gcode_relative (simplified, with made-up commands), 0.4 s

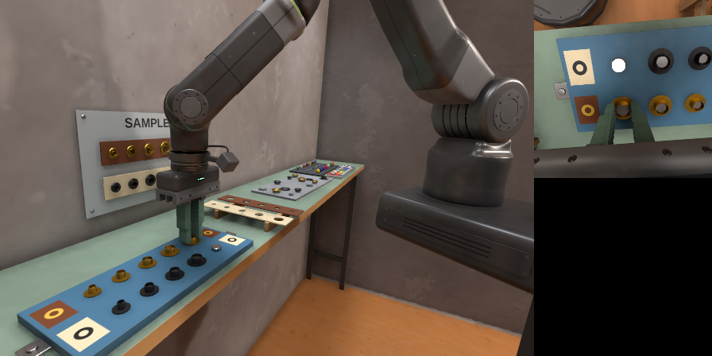R 258 522 29, 0 0 -100, -53 85 0, 20. Base. Camera -217 654 244, 83 -51 -22, -51 -86 5

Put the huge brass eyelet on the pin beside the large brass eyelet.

G91 G1 X0.1 Y-0.4 Z-0.2 A0.0 B0.0 C0.0 S32.7
